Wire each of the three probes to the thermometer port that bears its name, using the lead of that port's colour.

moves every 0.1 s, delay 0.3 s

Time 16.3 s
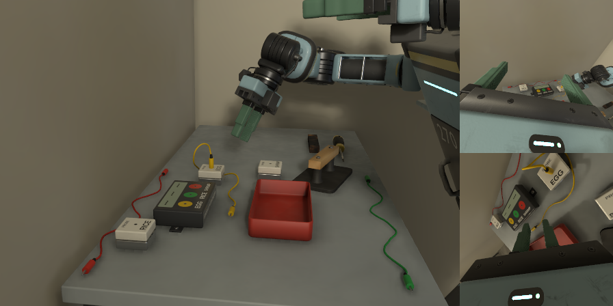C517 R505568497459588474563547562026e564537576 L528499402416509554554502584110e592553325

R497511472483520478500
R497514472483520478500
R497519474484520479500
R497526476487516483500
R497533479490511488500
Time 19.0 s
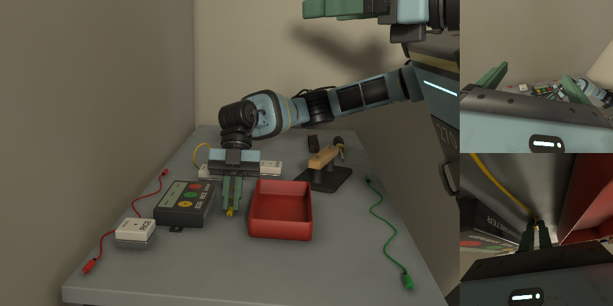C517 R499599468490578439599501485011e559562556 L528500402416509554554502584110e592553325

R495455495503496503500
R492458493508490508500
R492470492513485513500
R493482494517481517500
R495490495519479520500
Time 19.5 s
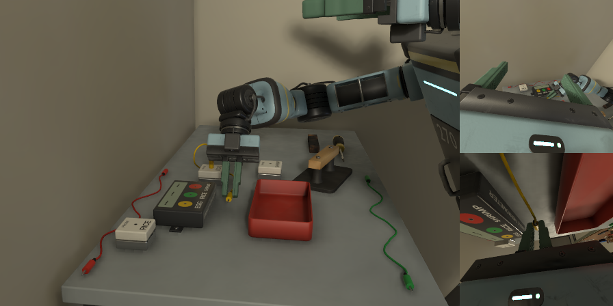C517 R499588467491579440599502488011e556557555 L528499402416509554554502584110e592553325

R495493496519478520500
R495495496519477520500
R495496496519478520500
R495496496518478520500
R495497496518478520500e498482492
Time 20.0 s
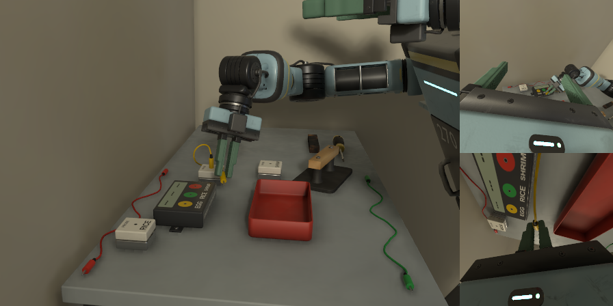C517 R495578464481591463591530528011e550542545 L528500402416509554554502584110e592553325

R495499497519478520500
R494499497519478520500
R494500497518478520500
R495501497518478520500
R495501498519478520500
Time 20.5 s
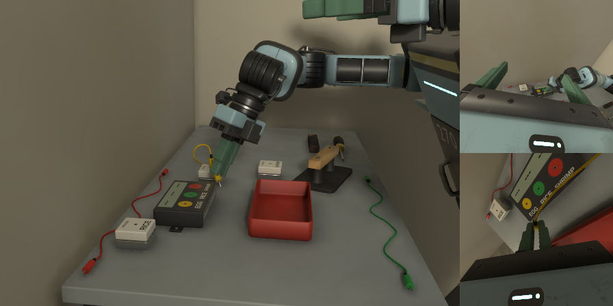C517 R492577462457589485555539574011e549533540 L528500402416509554554502584110e592553325

R495502498519478520500
R495505498517479518500
R496509498515482515500
R497509498510488511500
R499505499504495505500
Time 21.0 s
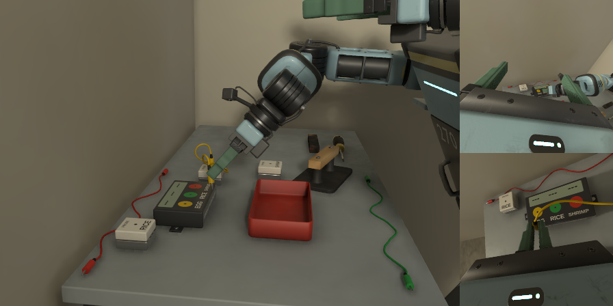C517 R489577460431572491505517598011e549528538 L528499402416509554554502584110e592553325

R500501500
hold
hold
R486502500e499499494
R474505500e499501492
R474507499
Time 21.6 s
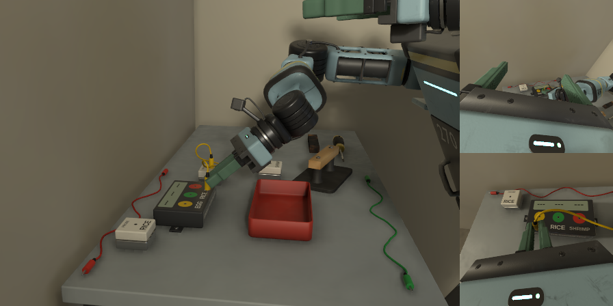C517 R488580460422562488485500599011e549529539 L528499402416509554554502584110e592553325

R481508499
R490508500
R497507500
R500507500
R500507500
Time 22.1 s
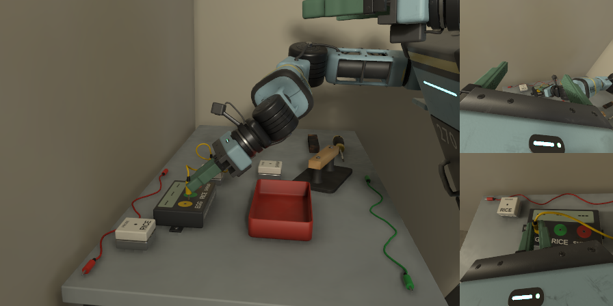C517 R478583460422562489486500599011e548530535 L528500402416509554554502584110e592553325

R500506500
hold
hold
R501509500
R500515500
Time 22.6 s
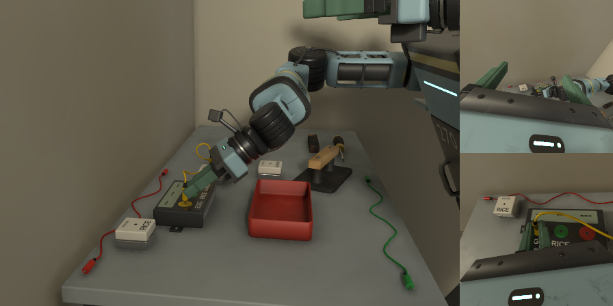C517 R477586460422561488486500599011e548533535 L528499402416509554554502584110e592553325

R501517500
R501519500
R501516500
hold
hold
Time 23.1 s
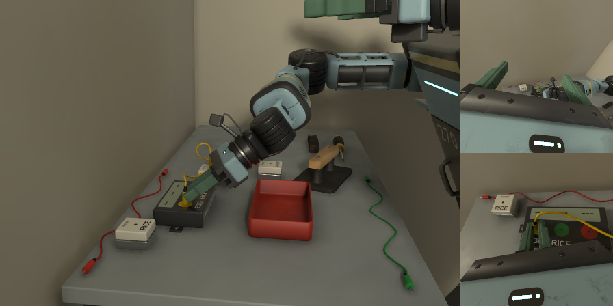C517 R477588460421560488486500599011e548535535 L529499402416509554554502584110e592553325

R501508500
R501500500
R501499500
hold
hold
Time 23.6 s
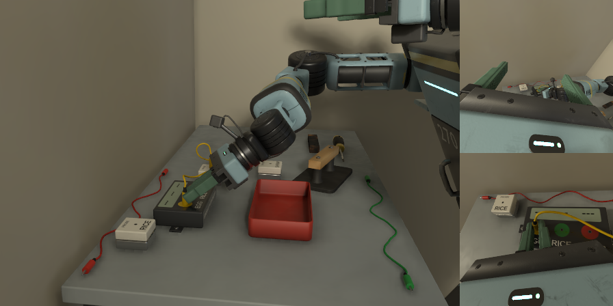C517 R477588460421560488486500599011e548535535 L528500402416509554554502584110e592553325

hold
R501499500500500500515
hold
hold
hold
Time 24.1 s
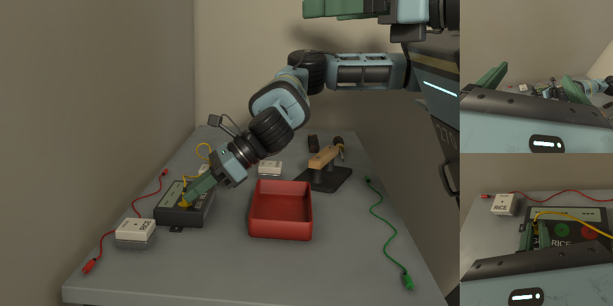C517 R477588460422561488485500599012e548535535 L528499402416509554554502584110e592553325

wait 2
R515484504e501484509 L481504502493503500460
R530467508500499500500 L463509503485507499460e492479498
R534456514501495499500 L459512502478509499460e479482504
R532454520501490498500 L462516503474511499460e467489512
R529454528501487498500 L463519503472513499466
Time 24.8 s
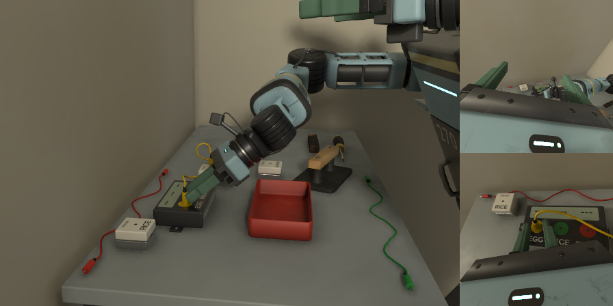C517 R480586460422562488485500599026e548532537 L525500402417512555556506583109e592551325

R528458535501486497500 L463522504471513498500
R527463542501486497500 L463525504471513498500
R526467547501487498500 L462527503471513499500
R525472551501489498500e543487558 L461529503471512499500
R524475553501490498500e548490554 L461530503471512499500
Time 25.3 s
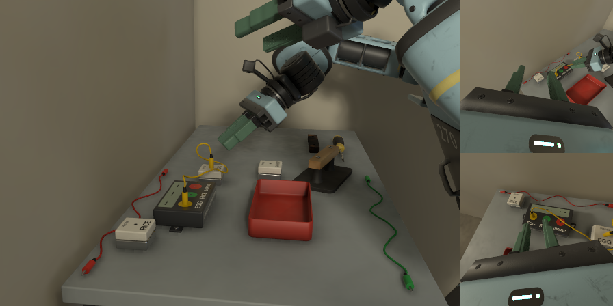C517 R497562472427564475468500595026e556515560 L504509404431541559572540557046e575545332

R524478555501490498500e552500552 L462533503470513499500
R524482556500491498500e554508547 L462535503470513499500
R524483557500493499500e556512541 L462535503471512499500
R524485557500495499500e556516535 L463536502471512500500
R524487558 L464539502471513499500
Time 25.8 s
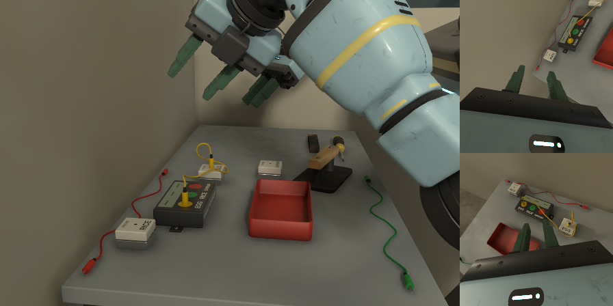C517 R512546500435566462449499586026e581510590 L483525407445571544581558509046e557540347

R522487557501499499500 L465537503471513499500
R520491551501499499500 L467540503471512500500
R516493541 L468539503471512500500
R509496523 L470540502471513499500
R502499507 L472540502472513499500
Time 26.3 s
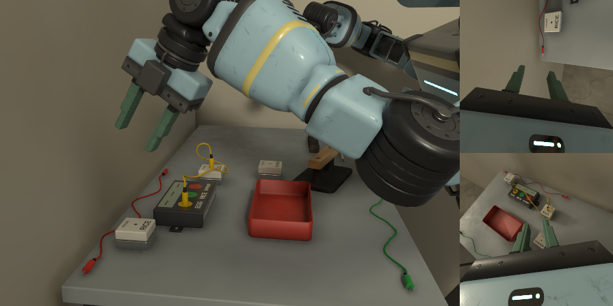C517 R525538530439567458443500582026e612520607 L463545409453587512577547458046e545534365

L474543502472513500500
L476546503474512500500
L480546503482508500500
L485543503491504500500
R500500500 L491537501497502501500
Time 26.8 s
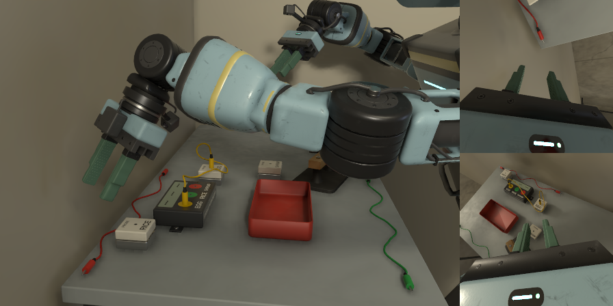C517 R530536541439567457442500582026e621524609 L447567411452584476563514423046e538535385

L496529501
L499516500
hold
hold
hold
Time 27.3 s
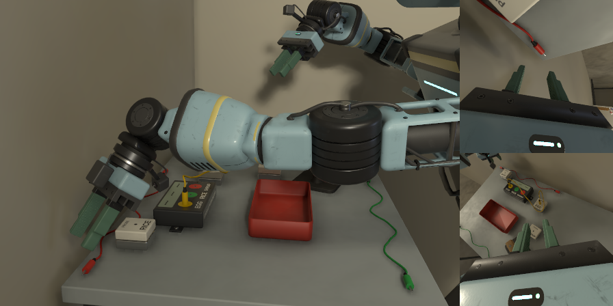C517 R530536541439567458443500582026e621524609 L440588412449579465556500417046e538543398

L501513504
L503524507500501500500
L503525505
L501518501
L500511501
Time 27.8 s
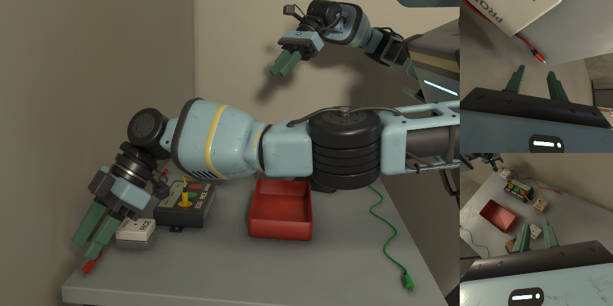C517 R530536541439567458443500582026e621524609 L440593414449579466556500417046e538544399

hold
hold
hold
L500502500500500499460
L500502500500500499460
L500502499500500499463
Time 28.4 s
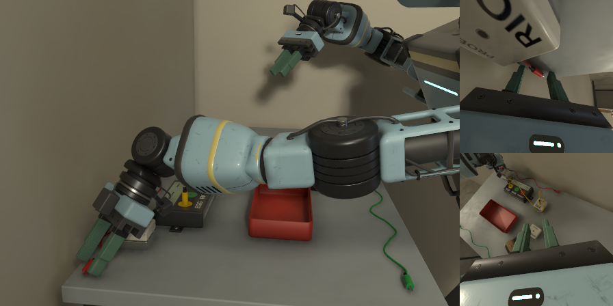C517 R530536541439567458443500582026e621524609 L441599414448578466556500417046e538548400

hold
L500502499500500500500
hold
L501489500
L503468503
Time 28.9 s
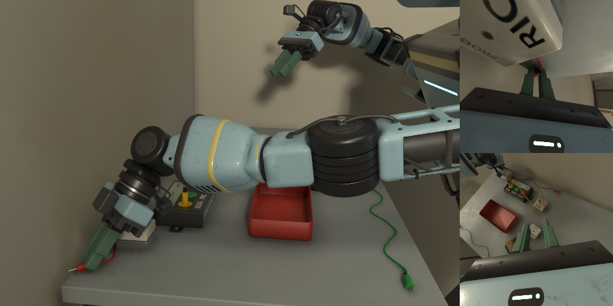C517 R530536542439567458443500582026e621524609 L440599415449579466555500417011e538548401

L507450512504497501500
L515448521511490502500
L520454528518483503500e499485493
L521464529524478504500e500493494
L522473532528475505500
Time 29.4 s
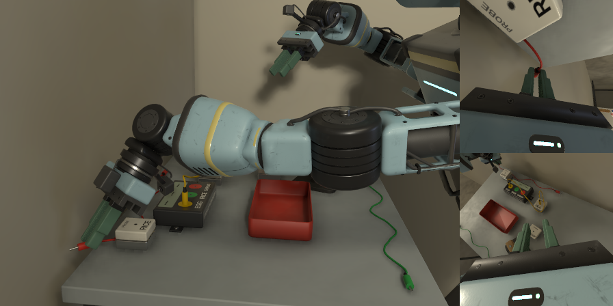C517 R530536541439567458443500582026e621524609 L442587417449579467557502418010e538543397

L524478534529473505500
L526483537529473505500
L527485539529473505500
L528490541529473505500
L529493542529473505500
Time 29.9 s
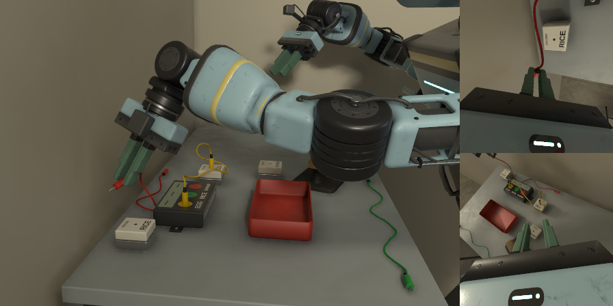C517 R530536541439567458443500582026e621524609 L455568433453587485582536457011e538539393

L529497542530473505500
L528500541529473505500e505532509
L526503539529473505500e505528508
L525507538529473506500e506525507
L524509536529473506500e506522507
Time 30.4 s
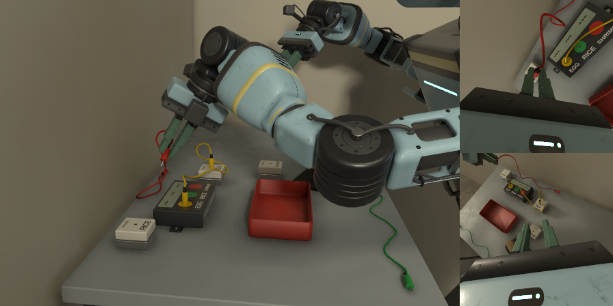C517 R530536541439567458443500582026e621524609 L471562455448585508583549526011e539549392

L522514534529473505500e507523510
L519518530528475505500e507519509
L518524528525478505500e505512507
L514527521518484503500e502506504
L509527513509492501500e500501500
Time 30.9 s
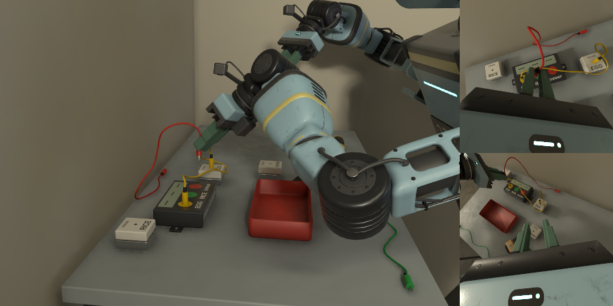C517 R530536541439567458443500582026e621524609 L486566474432570521550523583011e542563397

L503520505e499498498
L500509500
L500503499
L500500500
hold
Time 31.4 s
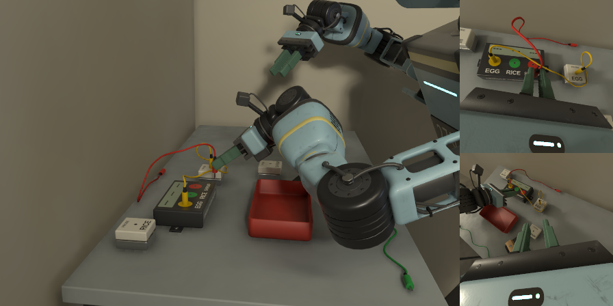C517 R530536542439567458443500582026e621524609 L492579484424561522527500596011e544566398

hold
hold
hold
hold
L493500501e497492500
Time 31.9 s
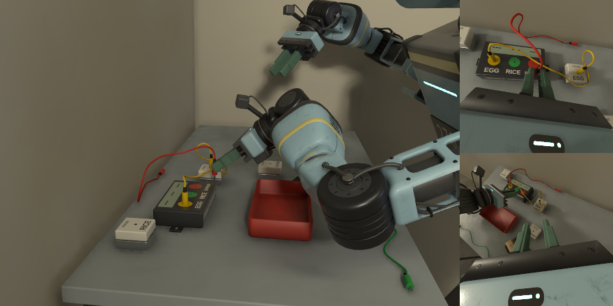C517 R530536542439567458443500582026e621524609 L492580484424562522528500596011e544566398

L486501501e494484499
L485503497e494482494
L489506493e496486491
L494507494e499494493
L497508499e500501499
